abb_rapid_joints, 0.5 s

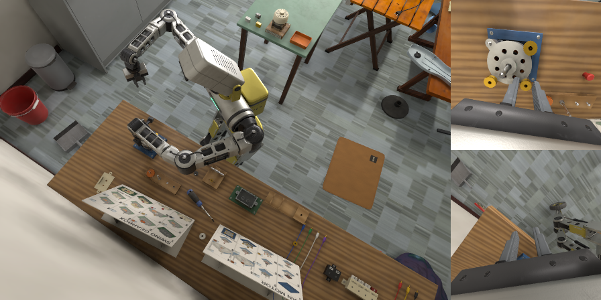R joints 133 82 -129 114 -83 91 125, 358 -386 162, 0 0 -100, -100 7 0, 30. L joints 90 -2 -95 67 -88 85 91, 466 -72 99, 0 0 -100, -36 93 0, 28. Torso joints 429. Base. Camera 407 579 1394, -20 -31 -93, -88 48 3
T_ROB_R: MoveAbsJ [133.1,82.1,-128.9,114.3,-83.4,91.2,124.5], vmax, fine, tool0;
T_ROB_R: g_MoveTo 30.0;
T_ROB_L: MoveAbsJ [89.7,-2.3,-94.7,67.2,-88.3,85.4,90.6], vmax, fine, tool0;
T_ROB_L: g_MoveTo 27.6;
Set_torso [428.5];
Set_base [0.0,0.0,0.0];

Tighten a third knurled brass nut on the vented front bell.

T_ROB_L: MoveAbsJ [90.0,-2.2,-95.2,67.5,-88.1,85.0,140.7], vmax, fine, tool0;
T_ROB_L: g_MoveTo 1.3;
